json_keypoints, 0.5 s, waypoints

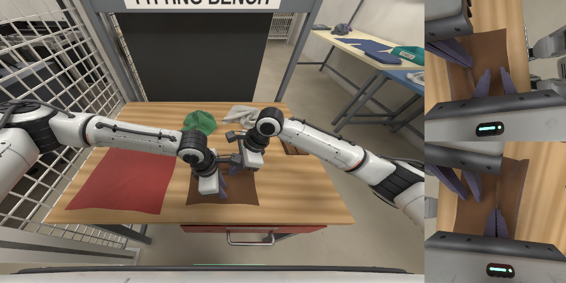R 423 -80 880, 0 26 -97, 100 1 0, 2. L 350 -38 876, 0 -31 -95, -100 0 0, 30. Base. Head 0 49. Camera 148 0 1368, 66 0 -75, 0 -100 0
{"right": {"points": [423.4, -110.6, 996.4, 412.1, -79.7, 880.5, 433.9, -79.5, 880.4]}, "left": {"points": [350.0, -0.1, 990.1, 325.5, -37.7, 876.1, 375.2, -37.5, 876.2]}, "base": [0.0, 0.0, 0.000], "head": [-0.001, 0.850]}

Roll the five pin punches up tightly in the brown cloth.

{"right": {"points": [434.2, -110.8, 996.4, 423.7, -79.8, 880.5, 443.7, -79.7, 880.5]}, "left": {"points": [350.0, -0.1, 987.9, 325.4, -37.5, 873.8, 375.2, -37.4, 873.9]}, "base": [-0.1, 0.0, 0.000], "head": [-0.001, 0.849]}
